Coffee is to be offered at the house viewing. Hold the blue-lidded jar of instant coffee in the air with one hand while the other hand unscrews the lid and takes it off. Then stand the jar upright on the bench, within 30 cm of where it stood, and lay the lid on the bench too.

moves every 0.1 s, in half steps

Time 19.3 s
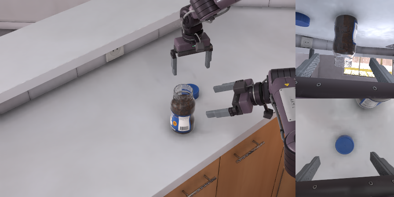C541 R525736551500600500404500471110e600645558 L536730504413541527470500404110e577685409

hold
hold
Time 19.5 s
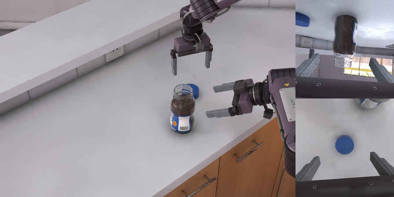C541 R525736551500600500404500471110e600645558 L536730504413541527470500404110e577685409

hold
hold
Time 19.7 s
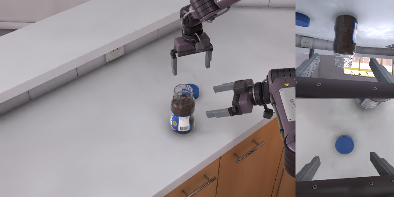C541 R525736551500600500404500471110e600645558 L536730504413541527470500404110e577684409

hold
hold
